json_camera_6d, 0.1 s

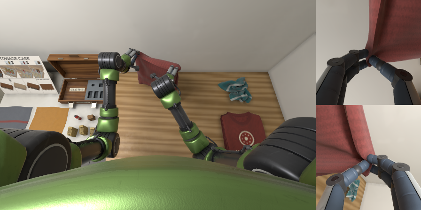R 82 -181 750, 35 -68 64, 23 -60 -77, 0, tips 0 -7 145, 12 6 146, -12 8 147. L -121 -279 790, 40 -64 65, -20 64 75, 0, tips 0 9 145, 12 -7 147, -12 -6 147. Base. Head 0 68. Camera 1021, 0 -37 -93
{"right": {"position": [0.082, -0.181, 0.750], "rotation": [-0.907, -0.419, 0.051, 0.234, -0.600, -0.765], "gripper": 0.000, "thumb": [0.000, -0.007, 0.145], "index": [0.012, 0.006, 0.146], "middle": [-0.012, 0.008, 0.147]}, "left": {"position": [-0.121, -0.279, 0.790], "rotation": [0.893, 0.431, -0.127, -0.201, 0.636, 0.745], "gripper": 0.000, "thumb": [0.000, 0.009, 0.145], "index": [0.012, -0.007, 0.147], "middle": [-0.012, -0.006, 0.147]}, "base": [0.000, 0.000, 0.000], "head": [-0.002, 1.185]}

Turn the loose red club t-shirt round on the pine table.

{"right": {"position": [0.094, -0.204, 0.756], "rotation": [-0.942, -0.332, 0.049, 0.177, -0.616, -0.767], "gripper": 0.000, "thumb": [0.000, 0.022, 0.127], "index": [0.012, -0.015, 0.134], "middle": [-0.012, -0.017, 0.134]}, "left": {"position": [-0.118, -0.281, 0.787], "rotation": [0.936, 0.338, -0.100, -0.151, 0.642, 0.752], "gripper": 0.000, "thumb": [0.000, -0.020, 0.127], "index": [0.012, 0.016, 0.134], "middle": [-0.012, 0.018, 0.134]}, "base": [0.000, 0.000, 0.000], "head": [-0.002, 1.184]}
